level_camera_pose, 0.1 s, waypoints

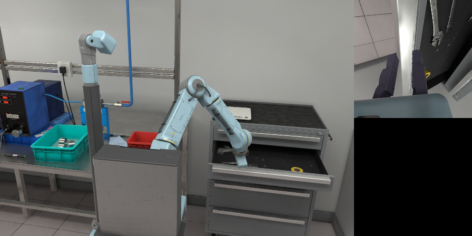R 320 766 1409, 10 87 48, -11 -47 87, 23. Base. Camera 899, 0 35 94, 100 -1 0
R580692602510587548489453587023 B500500500

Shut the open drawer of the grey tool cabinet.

R579693595511584553488448585023
